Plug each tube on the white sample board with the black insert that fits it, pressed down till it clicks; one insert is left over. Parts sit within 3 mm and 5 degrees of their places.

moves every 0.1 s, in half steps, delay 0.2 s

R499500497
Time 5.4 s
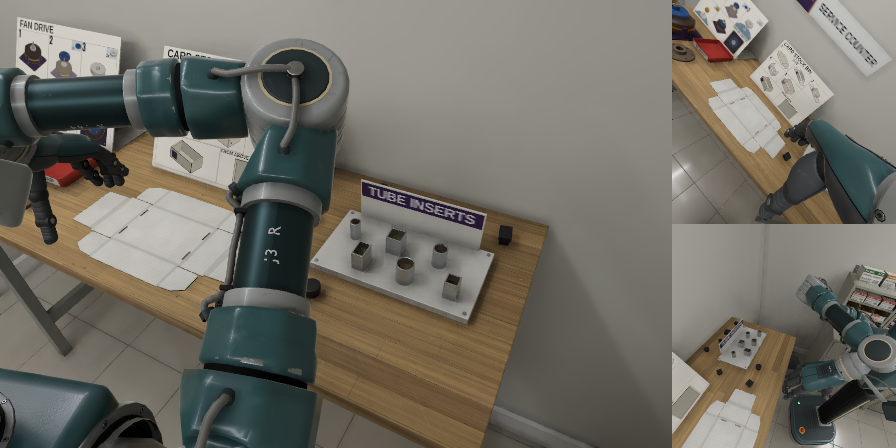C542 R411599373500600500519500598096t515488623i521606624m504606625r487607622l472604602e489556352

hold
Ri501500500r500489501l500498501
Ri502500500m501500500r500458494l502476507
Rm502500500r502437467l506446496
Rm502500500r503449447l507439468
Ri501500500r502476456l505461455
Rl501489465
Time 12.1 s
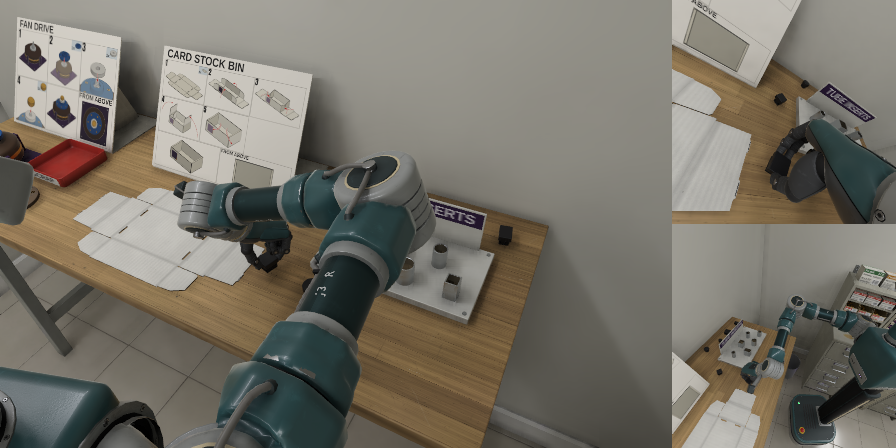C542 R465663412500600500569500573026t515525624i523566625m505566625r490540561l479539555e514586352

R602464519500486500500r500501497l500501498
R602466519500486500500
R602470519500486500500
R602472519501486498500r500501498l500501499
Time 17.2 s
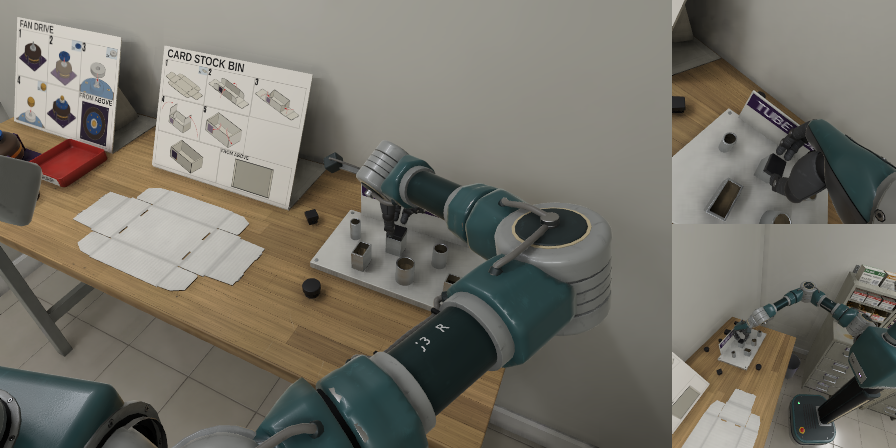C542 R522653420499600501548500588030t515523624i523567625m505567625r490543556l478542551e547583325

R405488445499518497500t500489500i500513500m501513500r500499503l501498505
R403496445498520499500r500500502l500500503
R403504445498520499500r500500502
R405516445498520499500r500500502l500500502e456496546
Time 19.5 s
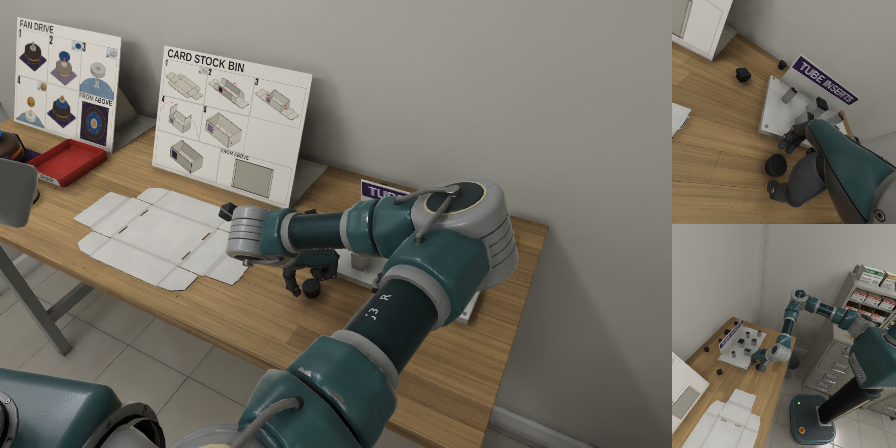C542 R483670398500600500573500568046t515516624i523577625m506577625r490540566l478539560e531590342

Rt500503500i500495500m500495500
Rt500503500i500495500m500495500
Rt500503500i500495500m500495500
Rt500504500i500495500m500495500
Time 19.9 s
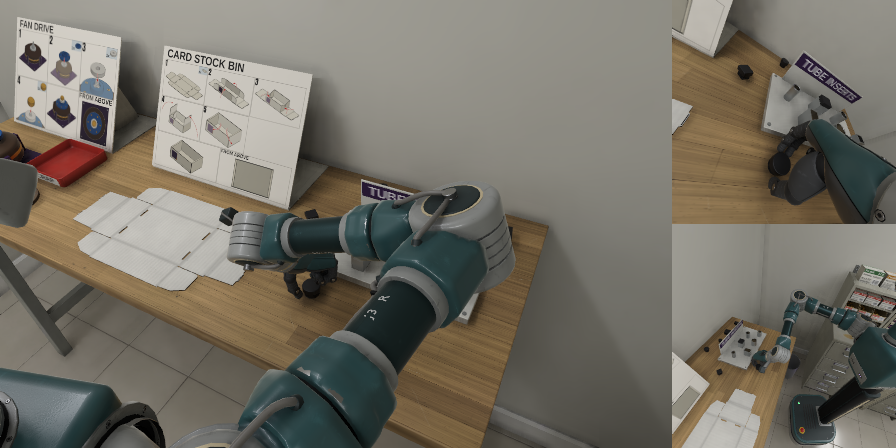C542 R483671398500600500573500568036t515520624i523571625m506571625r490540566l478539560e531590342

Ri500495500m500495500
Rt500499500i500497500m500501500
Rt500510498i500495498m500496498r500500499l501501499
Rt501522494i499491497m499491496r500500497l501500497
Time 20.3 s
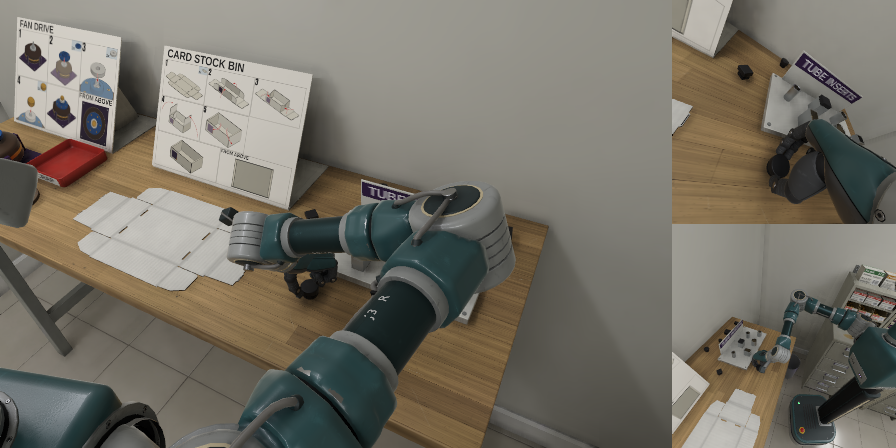C542 R483671398500600500573500568030t515521624i524566626m506566626r490540566l478539560e531590342

Rt503531490i498487495m499486494
Rt503529491r500500497l501500497
Ri498485495m500486494r500500497l501501497
Rt503528491m500486495
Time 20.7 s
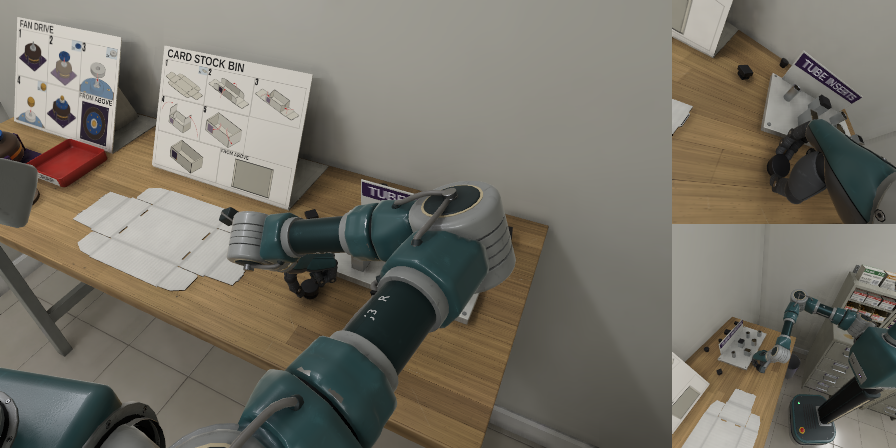C542 R483671398500600500573500568027t515524624i524565625m506566625r490540563l479539557e531590342

Rr500500497l500500498
Rt503529491r500501497l500500498
hold
R499498497r500501498l500501498
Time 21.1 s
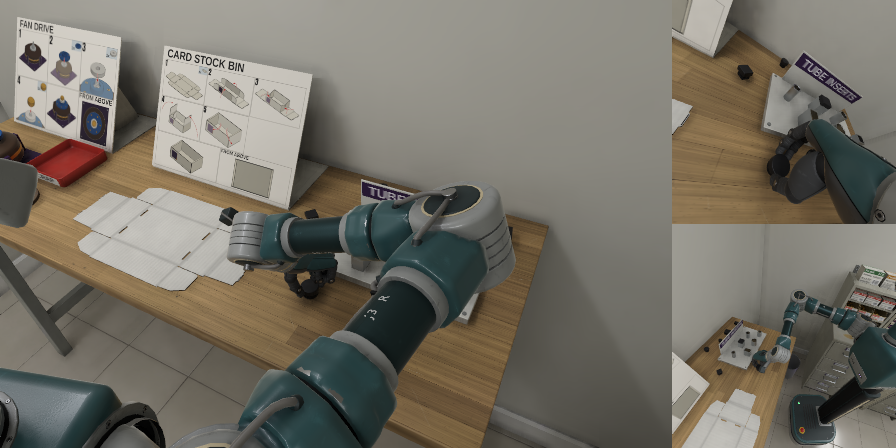C542 R483671398500600500573500568026t515524624i524565625m506566625r490540560l479540554e531590342

R499488497
R503478499
R516462502r500501498l500501499
R535450502
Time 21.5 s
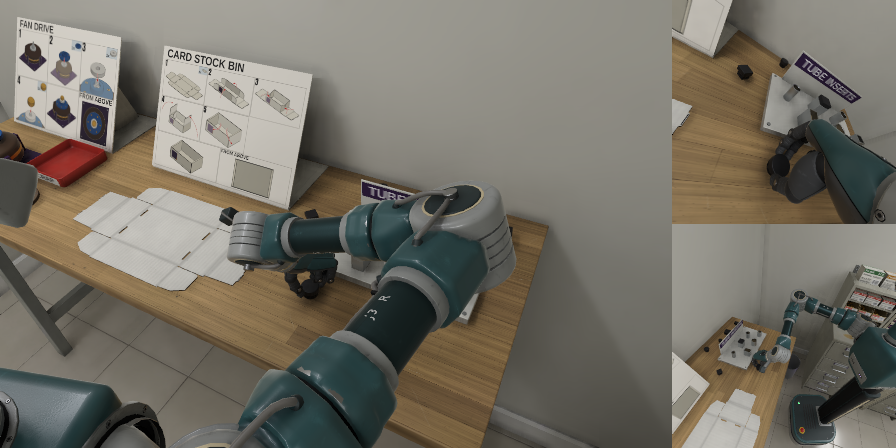C542 R483670398500600500573500568026t515524624i524565625m506566625r490541558l479540552e531589342

R560448504
R578452506r499502499l500501499
R588456508
R591462507
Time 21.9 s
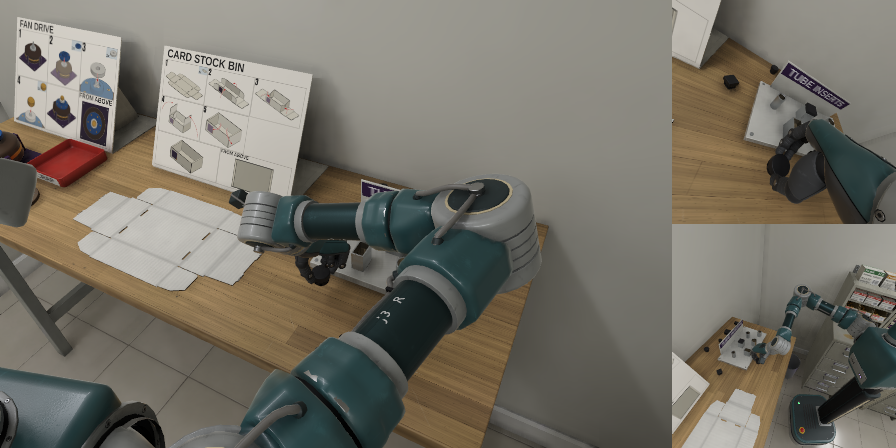C542 R493660399500600500573500568026t515524624i524565625m506566625r490542556l478541551e540584333

R593466507
R592470509
R587480507e529492455
R575490505
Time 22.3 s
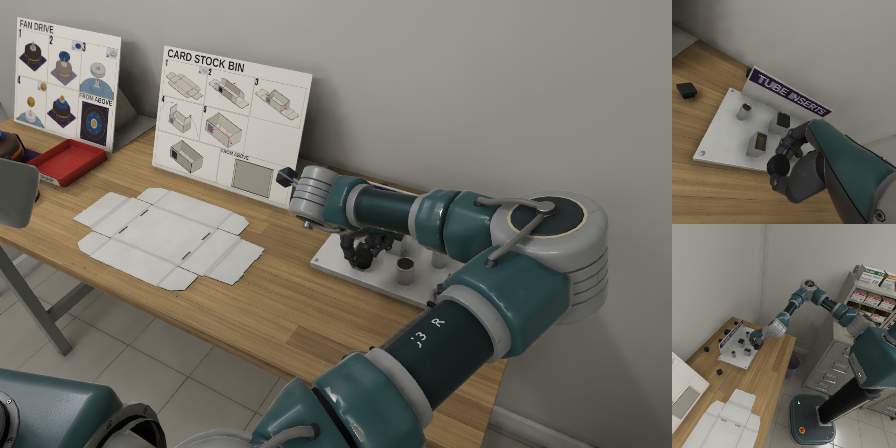C542 R513652401500600500573500568026t515524624i524565625m506566625r490543556l478542551e549581321

R547506504
R521518501
R504516499
hold
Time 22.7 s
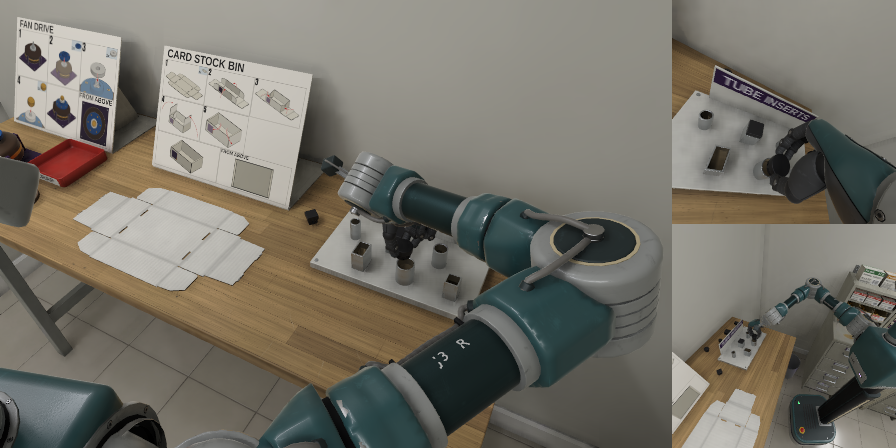C542 R527652402500600500573501568026t515524624i524565625m506566625r490543556l478542551e552581316

hold
hold
hold
hold
Rt504529490
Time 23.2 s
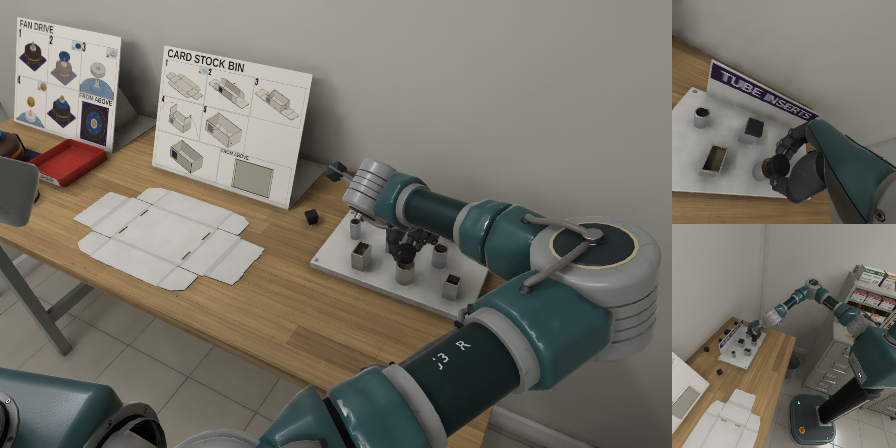C542 R527653402500600500573500568026t515524624i524565625m506566625r490543556l478542551e552582316

hold
hold
R498502499
R499510502498500499500
R499520502
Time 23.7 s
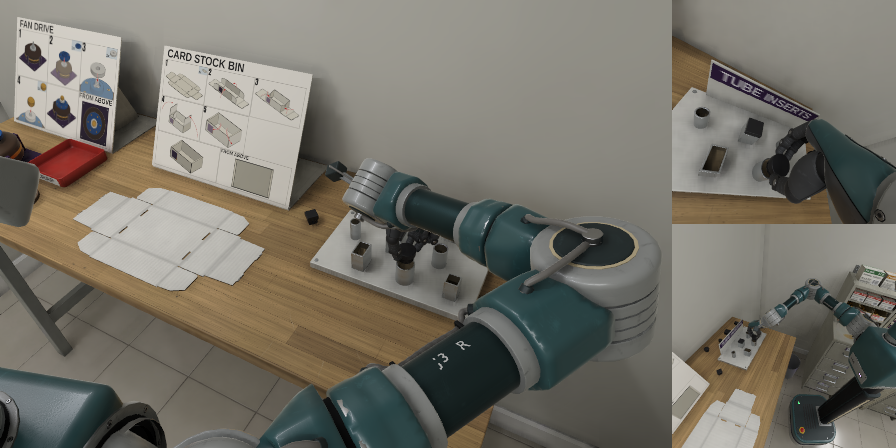C542 R527653402500600500573500568026t516524624i524565625m506565625r490543556l478542551e552582316

R497524501
R496526499
R497524497
R498520499
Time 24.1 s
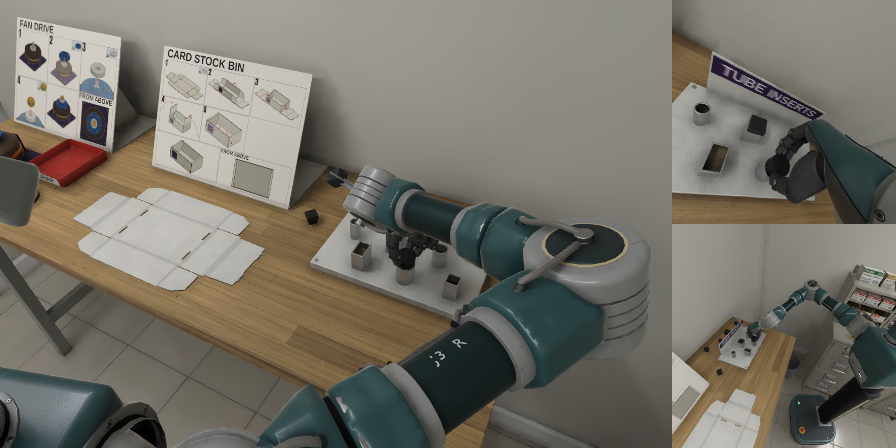C542 R527658402500600499573501568026t516524624i524565625m506565625r490543556l478542551e551584318

R498514499
R498516499
R498518499
R499520497
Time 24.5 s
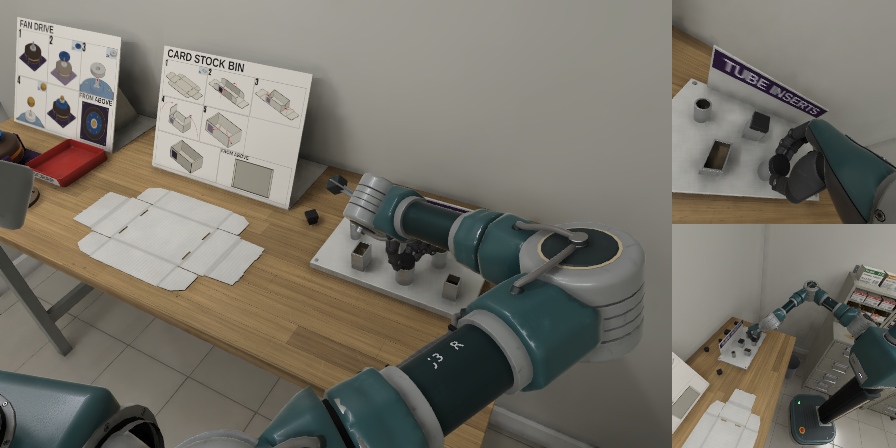C542 R527660402500600500573500568026t516524624i524565625m506565625r490543556l478542551e551585318

R499520497
R499520497t502529491
R499520497
hold
R499522497
hold
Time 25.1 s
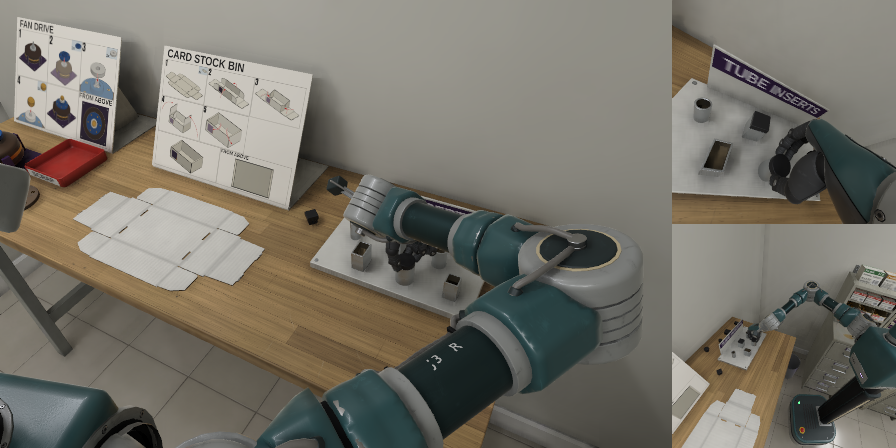C542 R527661402500600500573500568026t515523624i524564625m506565624r490543556l478542551e551585319

hold
R498496499
R498492499
hold
R497494497
hold
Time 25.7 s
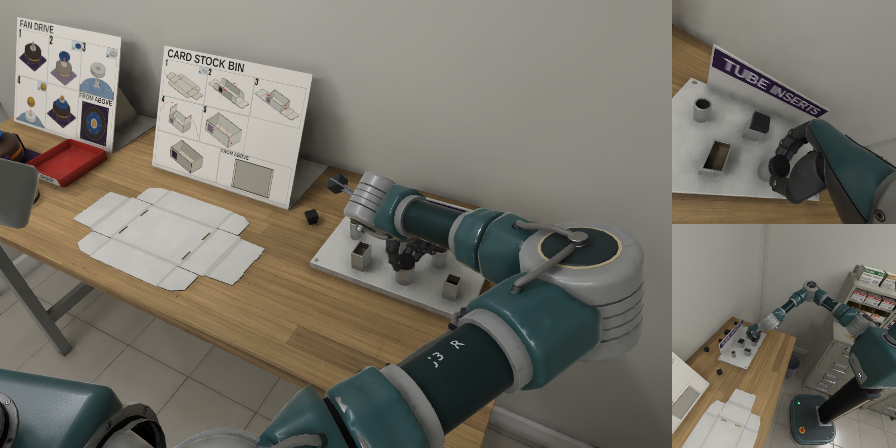C542 R527660403500600499573501568026t515523624i524564625m506564625r490543556l478542551e551585318

hold
R496494499t502523494i498490497m500490496
R496492499t500508499i499497499m500497499
R496482499t500499500i500501500m500501500
R496466501t500499500
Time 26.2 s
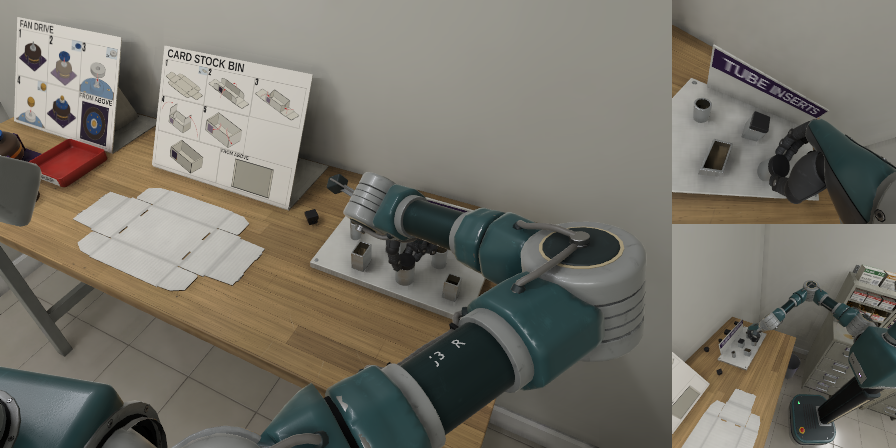C542 R527660402500600499573501568027t516523624i524565625m506565625r490543556l478542551e551585318

R490442509500504500500t500498500i500501500m500501500
R485430520500510500500t500495500i500507500m500507500r500498502l500499502
R477426534500514500500t500491500i500512500m500512500r500499504l500499503
R473430541500516500500t500489500i500515500m500515500r500498507l500498503
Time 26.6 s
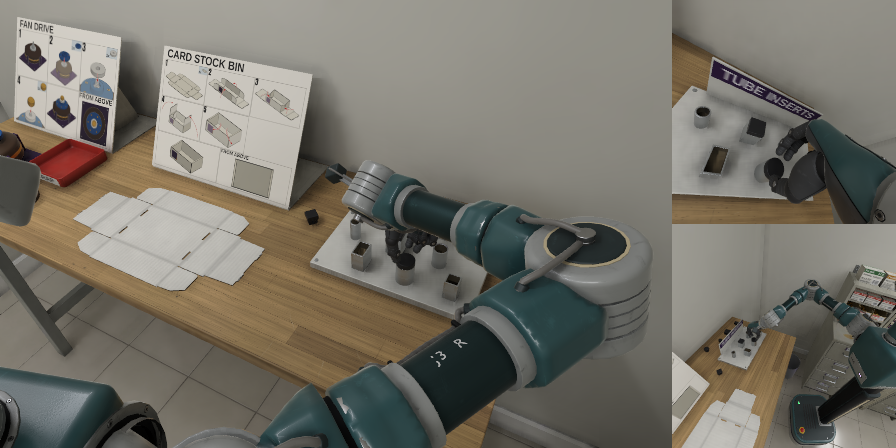C542 R526651404500600499575501567030t515521624i524566625m506566625r490543556l478542551e550581319

R475446534500512500500t500493500l501498505
R481462523500506500500r500500503l501499503
R490482509r500500502l500501503
R496492501r500500502l500500502
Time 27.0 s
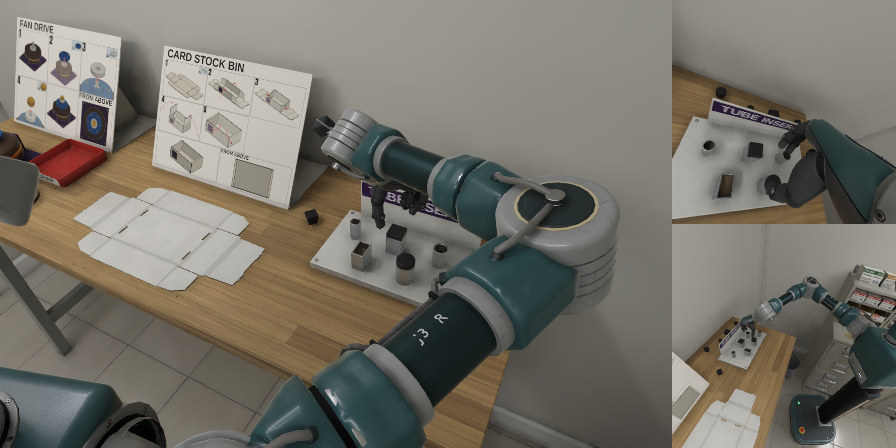C542 R522638412500600499581501559056t515511624i524581625m506582625r490541562l478540556e544576326

hold
Rr500500502
Rl501500501
Rr500499501l501500501 B506499500
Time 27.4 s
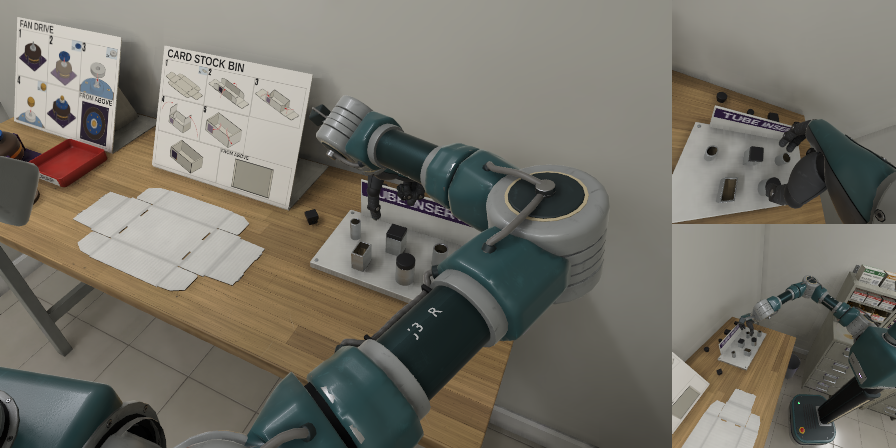C542 R521637413499600499581501559057t515511624i524582625m506583625r490541565l478540558e544576327

B516497500
B527494500
B536492500
B543491500
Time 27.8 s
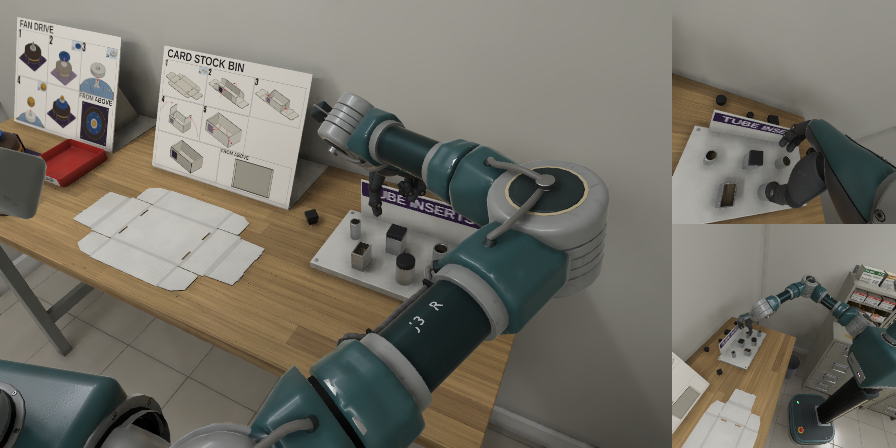C542 R523636418500600500581500559057t515511624i524582625m506583625r490540566l479540559e546576332

R498500499 B545491500
B544491500
B539492500
B531494499
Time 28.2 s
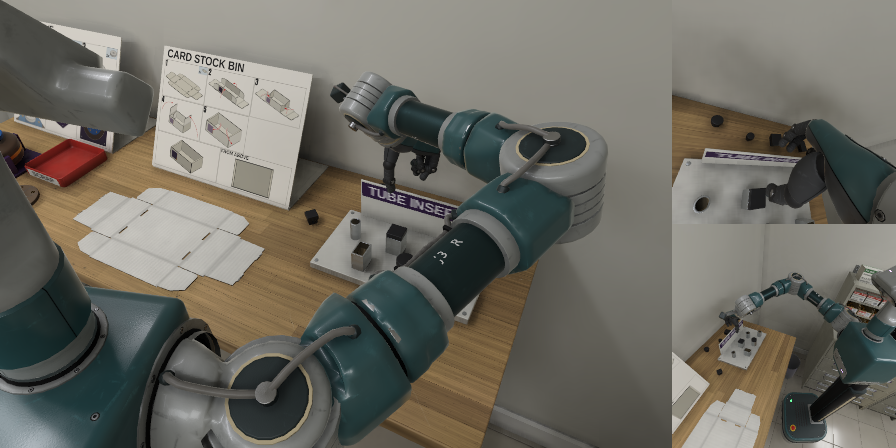C542 R531637436499600499581501559057t515511624i524582625m506583625r490540566l479540559e553576350

B521496500
B510498500
hold
hold
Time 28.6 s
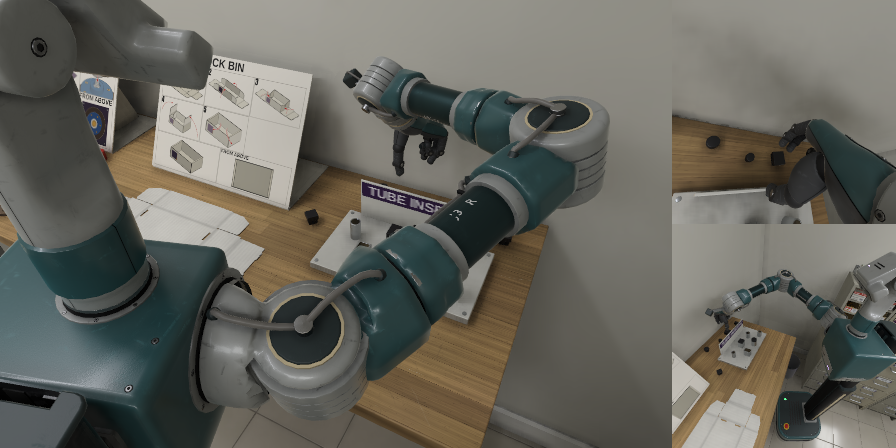C542 R535637446499600499581501559057t515511624i524582625m506583625r490540566l479540559e557576359

R493506508500502500500 B500500500
R486518523500506500500
R475532542500512500500
R464542555500518500500
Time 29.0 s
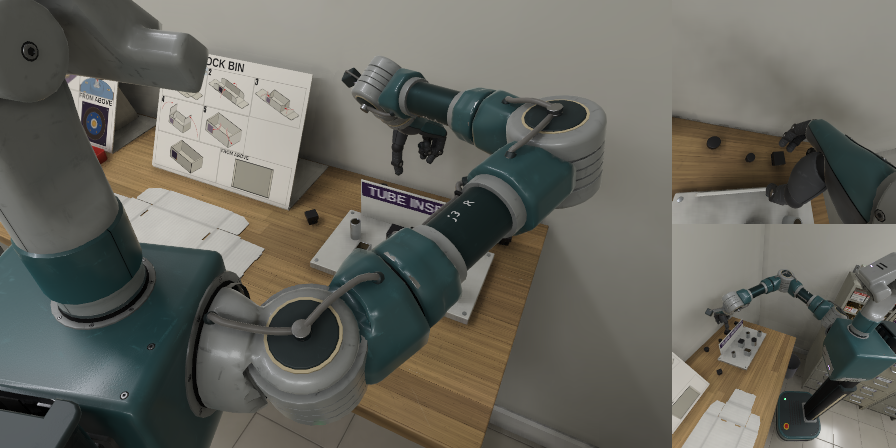C542 R533638447499600500582501557057t515511624i524582625m506583625r490540566l479540559e555576362

R456550565501522498500
R452558570501526498500
R455564567501524498500
R461562556502522501500
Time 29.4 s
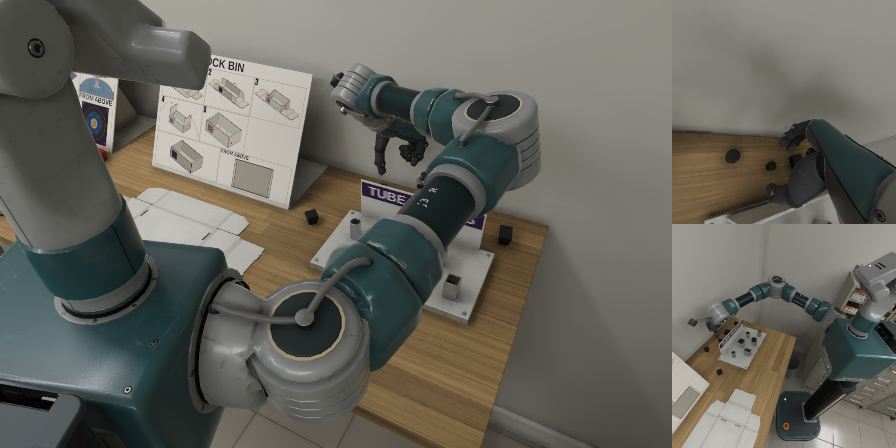C542 R525649461500600499590501544057t515511624i524582625m506583625r490540566l479540559e540583377

R475552534502516501500
R488538515503508499500
R497520501
hold
